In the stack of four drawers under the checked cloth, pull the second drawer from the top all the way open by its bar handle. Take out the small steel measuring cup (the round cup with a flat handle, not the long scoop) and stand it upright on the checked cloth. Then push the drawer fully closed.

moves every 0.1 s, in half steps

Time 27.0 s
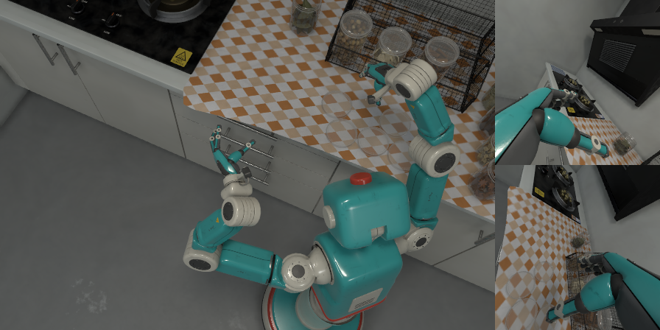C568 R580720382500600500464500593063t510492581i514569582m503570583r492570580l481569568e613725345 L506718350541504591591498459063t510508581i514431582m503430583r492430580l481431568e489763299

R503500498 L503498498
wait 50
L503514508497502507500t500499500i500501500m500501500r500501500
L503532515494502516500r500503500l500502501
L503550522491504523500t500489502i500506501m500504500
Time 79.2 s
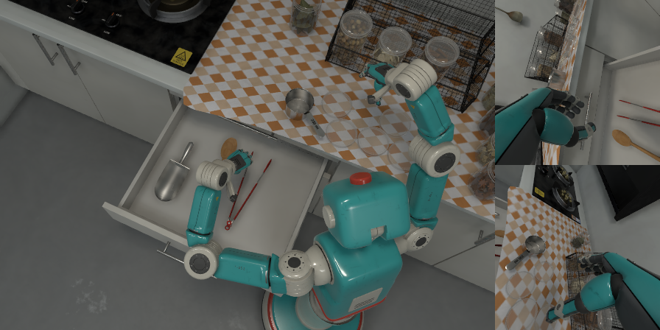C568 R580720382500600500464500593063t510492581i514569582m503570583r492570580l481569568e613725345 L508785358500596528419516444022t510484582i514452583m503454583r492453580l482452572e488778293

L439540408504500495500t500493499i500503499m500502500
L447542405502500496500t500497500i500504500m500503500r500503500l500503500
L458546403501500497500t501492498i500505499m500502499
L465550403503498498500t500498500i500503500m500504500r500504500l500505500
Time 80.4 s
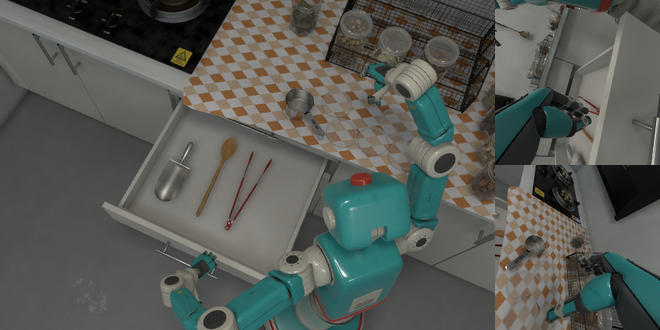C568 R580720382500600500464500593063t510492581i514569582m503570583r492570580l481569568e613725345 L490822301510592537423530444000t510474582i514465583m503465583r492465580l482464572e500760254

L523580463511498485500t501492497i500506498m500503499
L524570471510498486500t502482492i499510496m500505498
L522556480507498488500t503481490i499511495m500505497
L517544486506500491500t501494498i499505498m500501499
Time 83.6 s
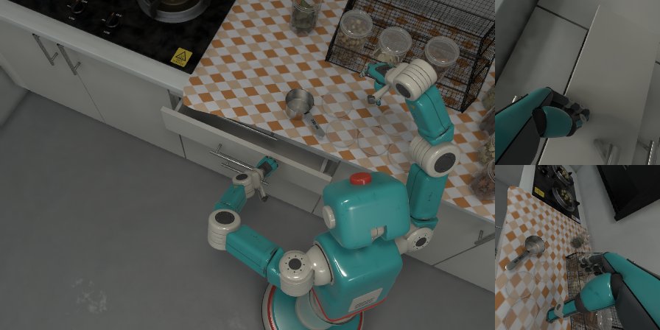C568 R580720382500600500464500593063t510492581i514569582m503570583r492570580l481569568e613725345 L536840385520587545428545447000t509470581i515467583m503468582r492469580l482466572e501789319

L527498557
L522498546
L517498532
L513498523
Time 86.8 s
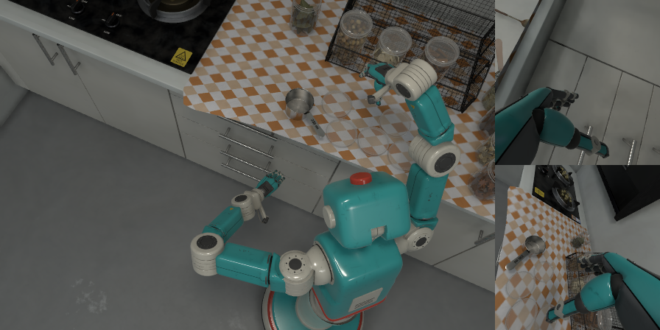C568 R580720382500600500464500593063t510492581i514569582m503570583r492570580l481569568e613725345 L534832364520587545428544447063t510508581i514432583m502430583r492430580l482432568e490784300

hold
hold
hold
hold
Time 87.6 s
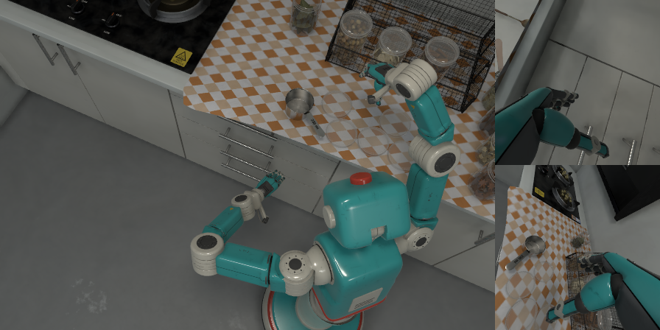C568 R580720382500600500464500593063t510492581i514569582m503570583r492570580l481569568e613725345 L534832364520587545428544447063t510508581i514432583m502430583r492430580l482432568e490784300

hold
hold
hold
hold
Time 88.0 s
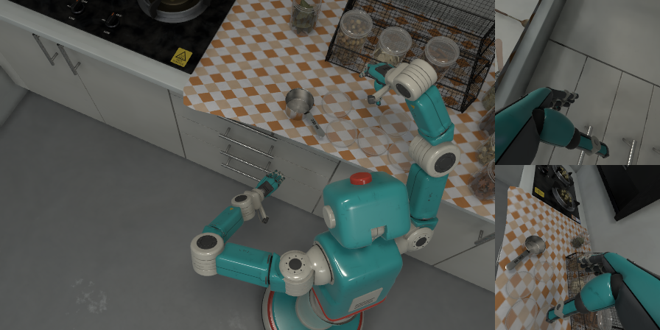C568 R580720382500600500464500593063t510492581i514569582m503570583r492570580l481569568e613725345 L534832364520587545428544447063t510508581i514432583m502430583r492430580l482432568e490784300

hold
hold
hold
hold
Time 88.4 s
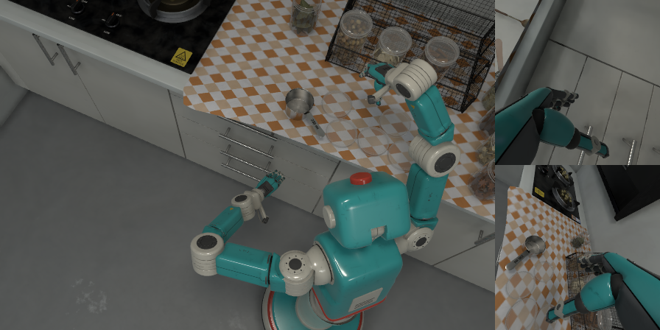C568 R580720382500600500464500593063t510492581i514569582m503570583r492570580l481569568e613725345 L534832364520587545428544447063t510508581i514432583m502430583r492430580l482432568e490784300

done
